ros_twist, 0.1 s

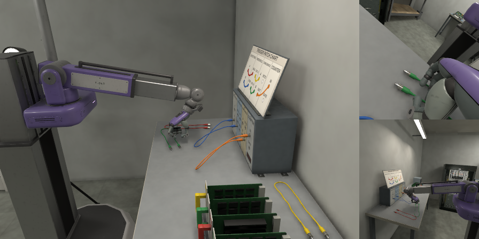R 594 -58 32, 4 -17 -99, -97 -26 0, 7, tips 17 29 104, 18 66 105, 7 36 86, -8 32 78, -18 32 71. Base. Camera 628 -1193 589, -2 93 -37, 100 0 -5

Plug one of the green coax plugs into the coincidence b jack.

twist: {linear: {x: -0.006, y: -0.063, z: -0.069}, angular: {x: 0.00, y: 0.00, z: 0.00}}
gripper: {position: 0.007}
thumb: {thumb_x: 0.000, thumb_y: 0.000, thumb_z: 0.000}
index: {index_x: 0.000, index_y: 0.000, index_z: 0.000}
middle: {middle_x: 0.000, middle_y: 0.000, middle_z: 0.000}
ring: {ring_x: 0.000, ring_y: 0.000, ring_z: 0.000}
little: {little_x: 0.000, little_y: 0.000, little_z: 0.000}
cmd_vel: {linear: {x: 0.000, y: 0.000}, angular: {z: 0.00}}
